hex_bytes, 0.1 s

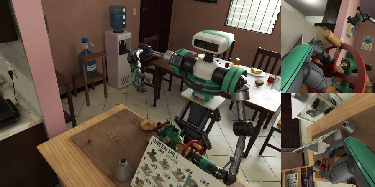R 60 567 1010, 78 23 -58, -58 60 -55, 33, tips 15 23 125, 24 71 125, 6 71 125, -10 40 66, -21 39 59. L 339 895 811, -50 25 83, 73 63 26, 30, tips 14 -22 124, 23 -67 125, 7 -66 126, -10 -43 56, -22 -42 51. Base. Camera 1026, 2 52 85, 100 -4 0

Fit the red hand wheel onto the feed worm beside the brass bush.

800800800800800800A8280080080080080080080080080080080080080080080081D7DD83F8AE8837C7D88800800800800800800800800800800800800800800800800800800
